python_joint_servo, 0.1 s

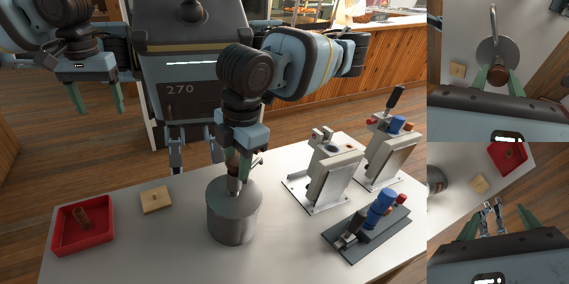R joints 138 58 -80 127 -64 104 -97, 360 -240 291, 0 1 -100, -16 -99 -1, 81. L joints 128 18 -90 85 -80 94 0, 525 52 212, 0 0 -100, 93 37 0, 40. Torso joints 401. Base. Camera 861 -51 538, -79 13 -60, 16 99 0
right.servo_j([2.406, 1.006, -1.395, 2.218, -1.114, 1.815, -1.696])
right.gripper.move(0.081)
left.servo_j([2.237, 0.306, -1.579, 1.489, -1.389, 1.640, 0.001])
left.gripper.move(0.040)
torso.move(0.401)
base.move(0.000, 0.000, 0.000)

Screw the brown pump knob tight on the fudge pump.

right.servo_j([2.405, 1.008, -1.394, 2.219, -1.114, 1.815, -1.698])
left.servo_j([2.216, 0.303, -1.548, 1.492, -1.415, 1.659, -0.474])
left.gripper.move(0.001)
